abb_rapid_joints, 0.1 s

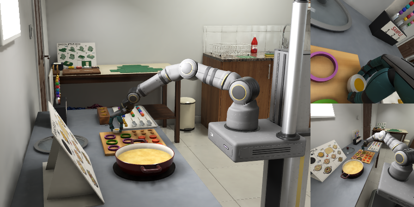R joints 49 69 18 56 -41 23 30, 549 -408 837, 0 1 -100, 71 -70 -1, 36, tips 13 14 104, 18 62 105, 4 63 105. Torso joints 582. Base. Camera 749 1400 1424, -21 -95 -24, -98 22 0
MoveAbsJ [49.5,69.1,18.1,56.2,-40.6,22.7,29.7], vmax, fine, tool0;
g_MoveTo 35.7;
Set_thumb [12.8,14.1,104.5];
Set_index [17.9,62.1,105.4];
Set_middle [3.5,62.7,105.1];
Set_torso [581.8];
Set_base [0.0,0.0,0.0];

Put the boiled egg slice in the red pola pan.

MoveAbsJ [50.0,59.5,18.8,64.5,-39.4,24.4,30.4], vmax, fine, tool0;
g_MoveTo 20.5;
Set_thumb [12.8,25.4,102.6];
Set_index [17.7,53.9,104.3];
Set_middle [3.6,57.7,104.1];
